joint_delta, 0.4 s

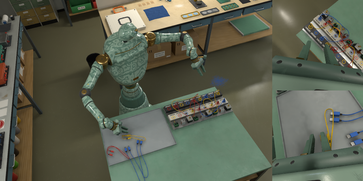R joints 73 59 -85 69 -69 64 -93, 555 -348 81, 28 62 -74, 91 -42 -1, 19. L joints 78 68 -63 105 87 -96 83, 553 422 258, 57 18 -80, 33 -94 2, 40. Torso joints 390. Base. Camera 1425 -634 1640, -58 28 -77, 53 84 -9

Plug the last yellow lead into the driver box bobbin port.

R472459475432550476440500 L501500500501501499500500 B500500500
